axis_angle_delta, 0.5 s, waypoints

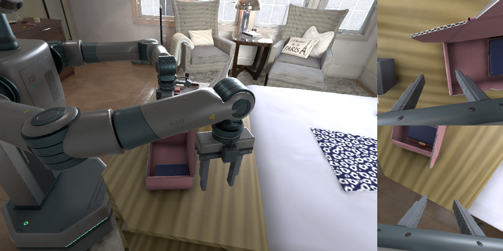R 761 -392 181, 0 0 -100, 98 21 0, 68. L 604 -3 101, 1 -1 -100, 7 -100 1, 80. Base. Camera 657 -763 641, 4 81 -59, 100 -2 4

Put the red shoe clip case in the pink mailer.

right position: 0.0 0.0 0.0
left position: -0.4 21.0 0.1; rotation: 0.41 0.91 0.00 0.7; gripper: 7.2
base: 0.0 0.0 0.0
